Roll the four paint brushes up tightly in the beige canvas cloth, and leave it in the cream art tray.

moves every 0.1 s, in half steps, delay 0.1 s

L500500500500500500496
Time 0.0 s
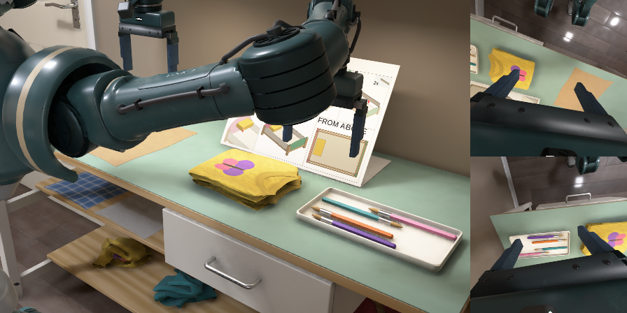C525 R534588449501600500415500553110e509538378 L453575516500600499415500553110e381533537

L493506504500506500500
L483514510500516500489
L467526522500530500500
L452538533500546500487
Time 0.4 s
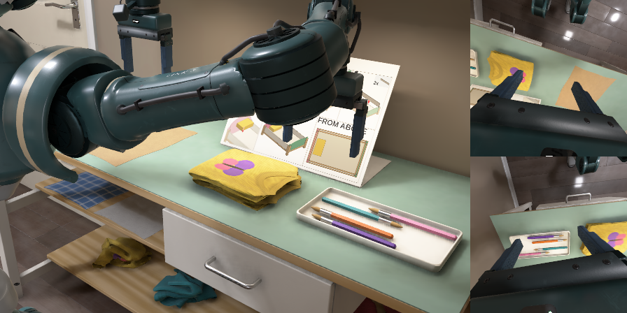C525 R534588449501600500415500553110e509538378 L450577517500600499419500559095e380535539

L440550541500558500500
L434554545500564500486
L432554546500564500500
L432554546501566502486e427536523
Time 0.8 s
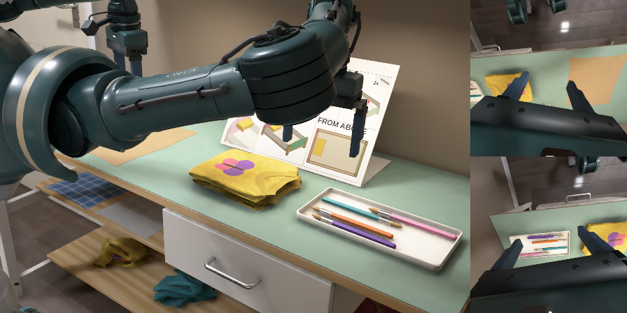C525 R534588449501600500415500553110e509538378 L436589528500600499456501590073e364545548

L432556546501566502500e424534518
L432556546501566502486
L432556546500566500500
L430556547500568500487
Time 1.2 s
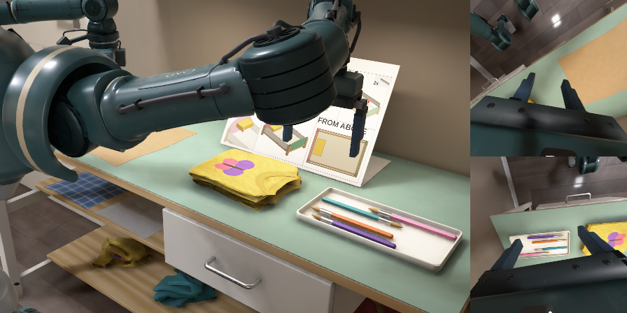C525 R534588449501600500415500553110e509538378 L424600537500600500496500600050e352551551

L432554546501566502500
L437552543501562502495
L449542535500550500500
L462530525500536500500
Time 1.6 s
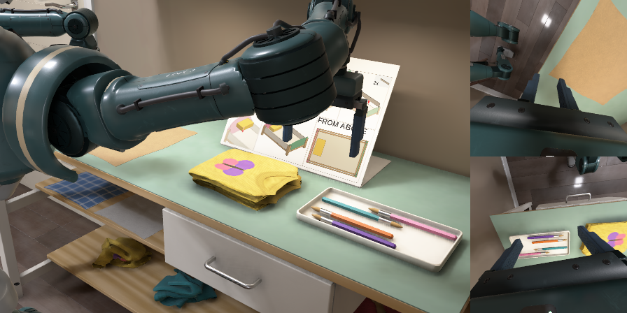C525 R534588449501600500415500553110e509538378 L409612547500600500544500590036e333560550

L479516512500520500500
hold
L499500503501502502500
hold
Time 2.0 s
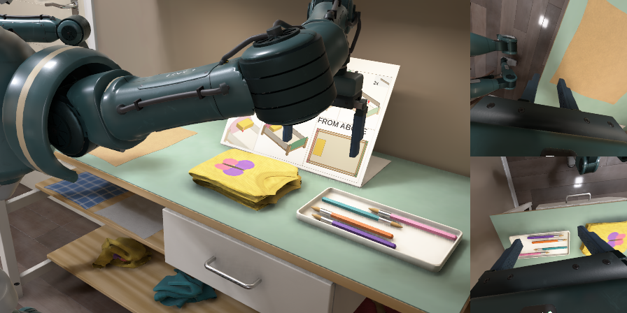C525 R534588449501600500415500553110e509538378 L406614549500600500552500585036e331561550

hold
hold
R503502498501498502500
R509508495504498502500
R515514493505496504500
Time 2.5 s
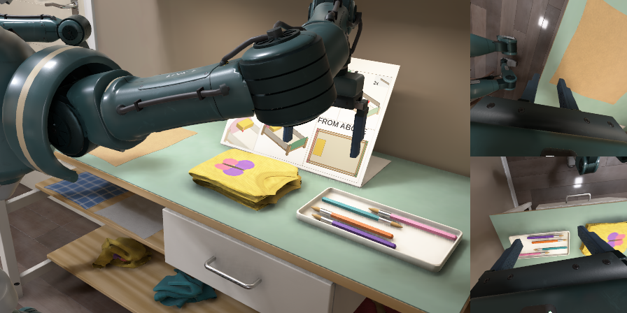C525 R534589449500600501414499552110e510540377 L406614549500600500552500585036e331561550

R518518491506494506500e502520492
R523524491507490508500
R524532493510488508500
R525540494511486507500e505548490
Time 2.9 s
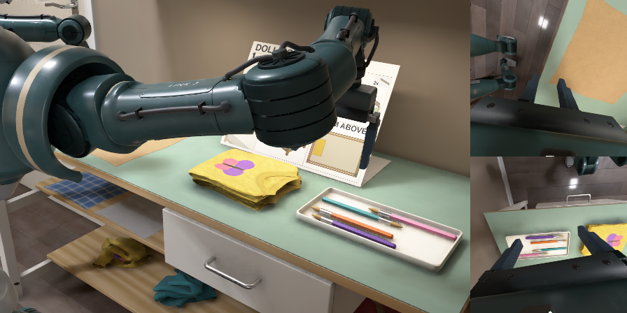C525 R539594447494600507412492546110e510546375 L406614549500600500552500585036e331561550

R525546499512482509500e508550498
R524554504512476509500e511556503 Le499494498
R519560512512472509500e514560508
R514562524514468508500
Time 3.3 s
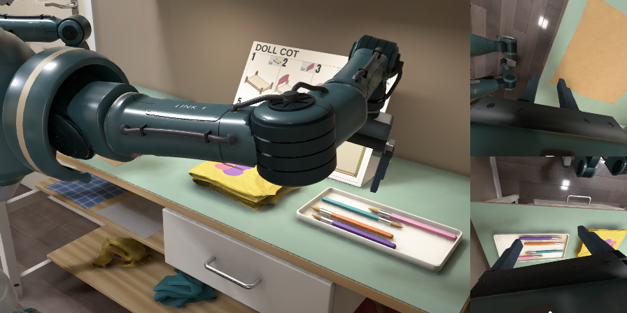C525 R543603447487598513407483532110e512554375 L406614549500600500552500585036e331561550

R512566535513464506500
R505568544512458504500e519558540
R501562553513454502500e520540549
R500552563512452497500e520528556
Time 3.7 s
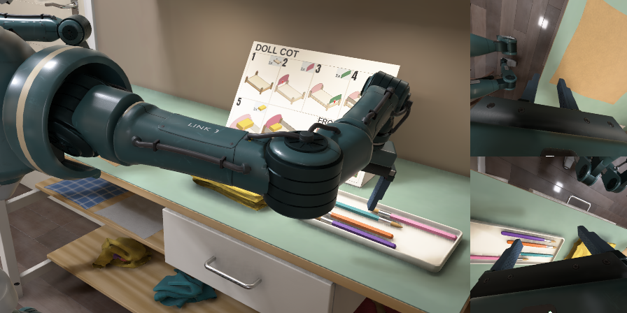C525 R545617455478596518403477503110e515567381 L406614549500600500552500585036e331560550

R498548567509450495500e520530568
R497540569508448493500e518522573
R500530570505446490500e516508572
R502518569505446485500e515494571
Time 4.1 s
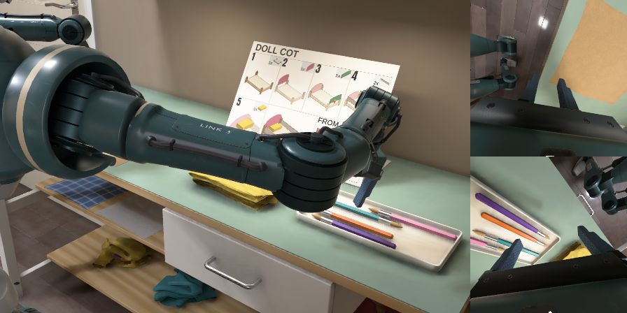C525 R545627469475596515408481466110e519573395 L406614549500600500552500585036e331560550

R506508564503448482500e512488570
R510500559500452481500e507482566
R513492553499456482500e504476561
R517484548498460480500e503474559
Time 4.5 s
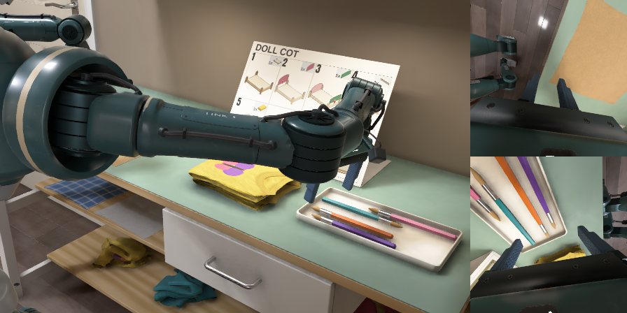C525 R547628482483598508425492434110e522571410 L406614549500600500552500585036e331560550

R519480540498464480500e500474547
R520478533497468483500e499472540
R517478525496474486500e498470532
R514480520497480488500e498478524
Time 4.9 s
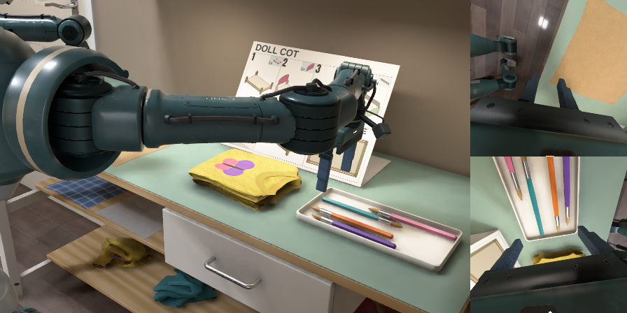C525 R551624490494600502444498417110e522566420 L406614549499600500552500585036e331560550

R513484513498488489500e499486517
R508492509499492494500e499492510
R504496502
hold
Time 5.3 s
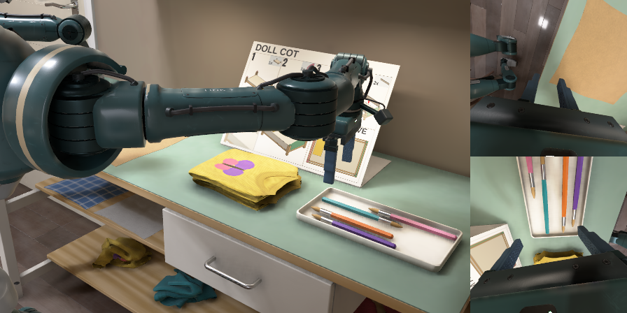C525 R553621493500600500451500413110e522562425 L406614549500600500552500585036e331560550

hold
hold
B502499498
B509493491
L502500499 B520484480
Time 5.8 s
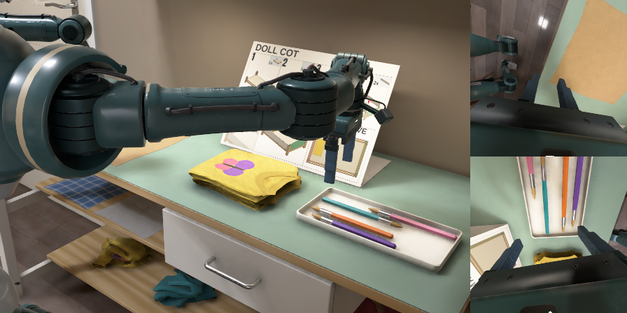C525 R554620492500600500451500413110e522562424 L407614549500600500553500585036e331560550

L504500500500500500500 B531476470
B537471463
B538470461
R500500500 B535472464
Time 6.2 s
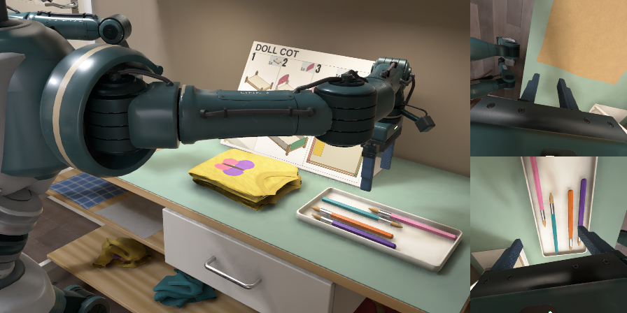C525 R574621483500600500443500418110e534562419 L433614552500600500560500580036e354560559

B528478472
B517487483
hold
hold
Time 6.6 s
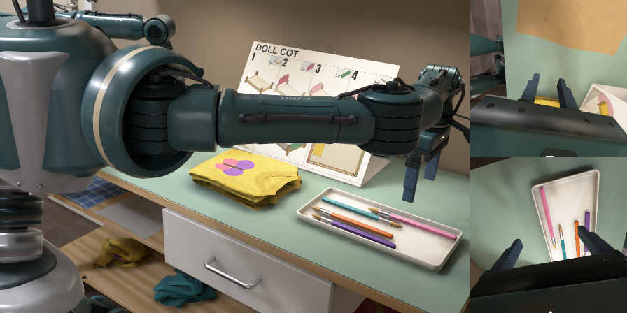C525 R590621474499600500437500422110e547562412 L455614553499600500566500575036e379560567

L497500499
hold
hold
hold
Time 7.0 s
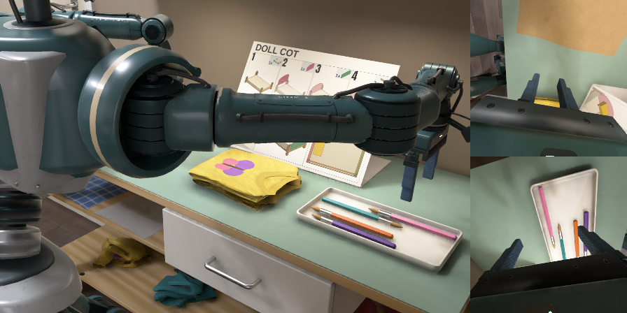C525 R589621474500600500438500422110e547562412 L453614553500600500565500576036e379560567

R500504500500500500494
R500510500500500500481
R498516501
R498520501500500500481
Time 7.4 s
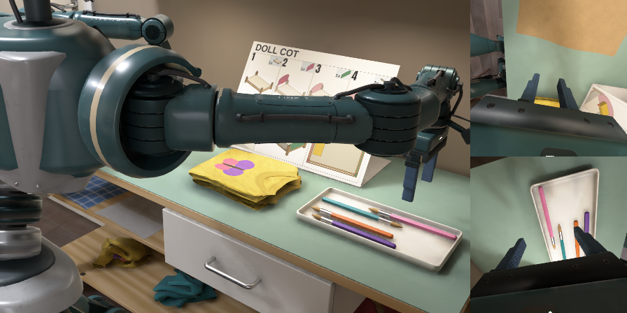C525 R589622474500600500437500422091e547562412 L453614553500600500565500576036e379560567

R498522501
R498522501500500500481
R498522501
R498522501500500500482
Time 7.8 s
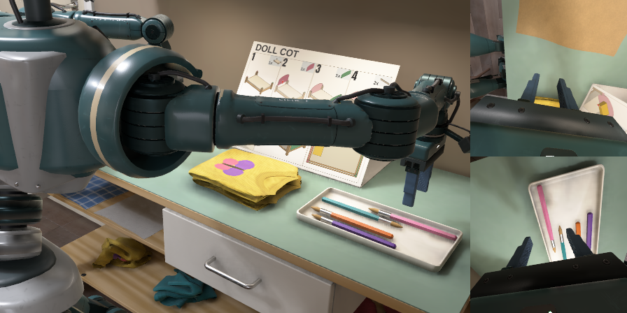C525 R589627474500600500437500422063e547564412 L453614553500600500565500576036e379560567

R500522500
R498522501500502500482
R498524501
R498522501500500500482
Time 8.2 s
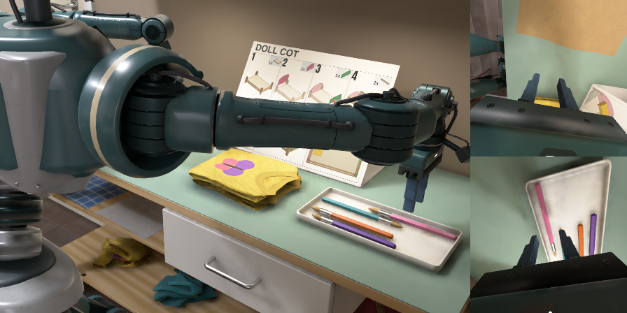C525 R588631474500600500437500422037e547566413 L453614553500600500565500576036e379560567

R500522500
R500522500500500500490
R500518500
R500512500
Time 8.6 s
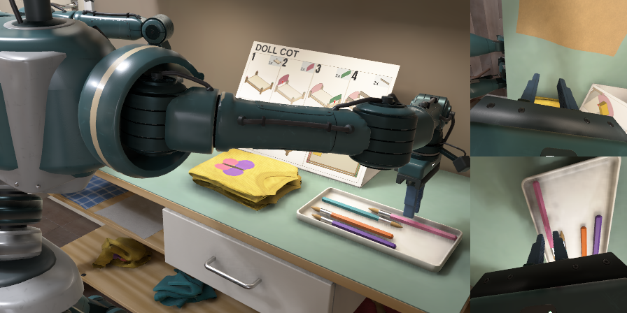C525 R588636474500600500437500422018e547568413 L453614553500600500565500576036e379560567

hold
hold
hold
R500502500
R500504500
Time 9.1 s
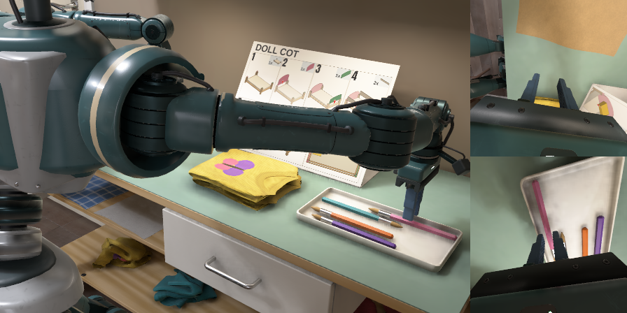C525 R588637474500600500437500422018e547569413 L453614553500600500565500576036e379560567

R500508500
R500510500
R500512500
R500512500
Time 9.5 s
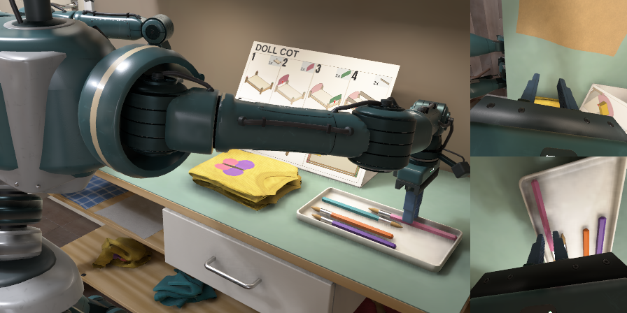C525 R588639474500600500437500422018e547569414 L453614553500600500565500576036e379560567

R498510501
R499510503
R501512502
R500512500
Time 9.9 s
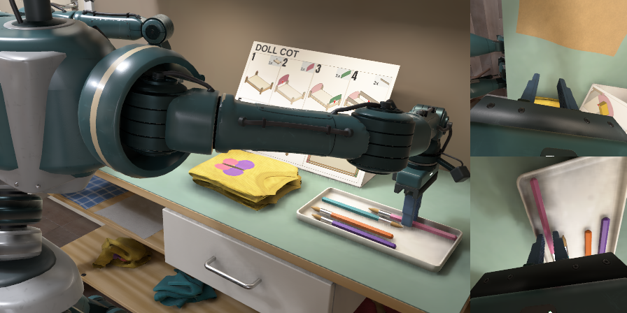C525 R588641475500600500437500422017e547570414 L453614553500600500565500576036e379560567

R500510500
R500508500
R500500500
hold
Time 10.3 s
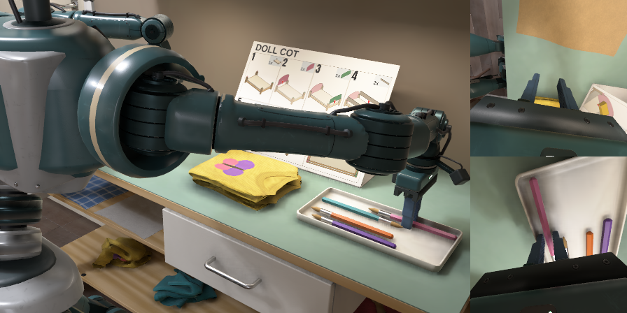C525 R588642475500600500437500422017e546571415 L453614553500600500565500576036e379560567

hold
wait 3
R497498502500500500482
R495496503
hold
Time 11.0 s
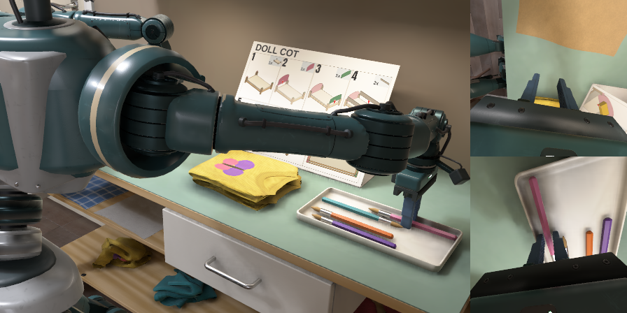C525 R588642475500600500437500422018e546571414 L453614553500600500565500576036e379560567

hold
hold
hold
hold
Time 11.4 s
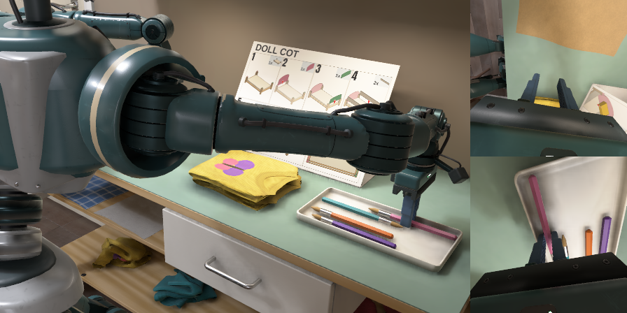C525 R588642475500600500437500422013e547571414 L453614553500600500565500576036e379560567

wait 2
R500494500
R498486501
R487480510
R475482520
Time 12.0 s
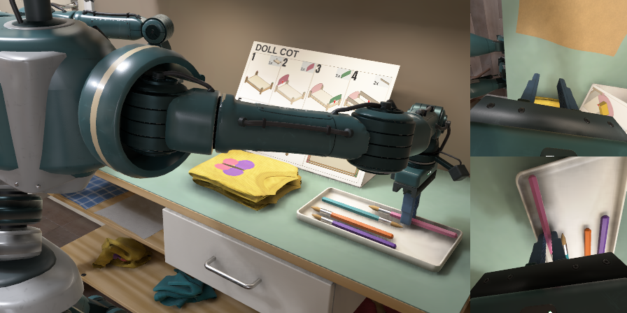C525 R587640475500600500437500422013e547570414 L453614553500600500565500576036e379560567

R462490530
R453496538
R447500544
R449502543
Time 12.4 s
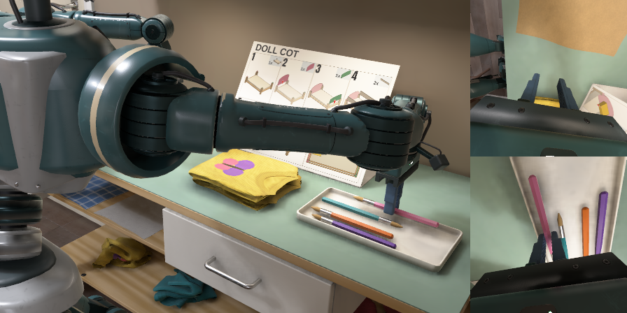C525 R579638482500600500437500422013e547569415 L453614553500600500565500576036e379560567

R458508535500502500500
R470514523
R486518511
R493516504500500500510e500502507
